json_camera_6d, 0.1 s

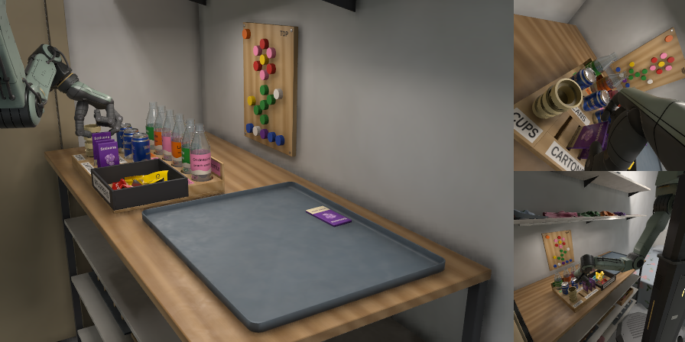R -457 -100 1629, 16 99 0, 87 -15 48, 29, tips 21 23 130, 22 89 132, 8 53 82, -13 50 73. Base. Camera 523, 0 -95 -31
{"arm": {"position": [-0.457, -0.100, 1.629], "rotation": [-0.469, 0.076, 0.880, 0.868, -0.146, 0.475], "gripper": 0.029, "thumb": [0.021, 0.023, 0.130], "index": [0.022, 0.089, 0.132], "middle": [0.008, 0.053, 0.082], "ring": [-0.013, 0.050, 0.073]}, "base": [0.000, 0.000, 0.000]}

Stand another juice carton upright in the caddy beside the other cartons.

{"arm": {"position": [-0.457, -0.095, 1.631], "rotation": [-0.469, 0.076, 0.880, 0.868, -0.146, 0.475], "gripper": 0.027, "thumb": [0.022, 0.025, 0.131], "index": [0.021, 0.088, 0.131], "middle": [0.008, 0.053, 0.082], "ring": [-0.013, 0.050, 0.072]}, "base": [0.000, 0.000, 0.000]}
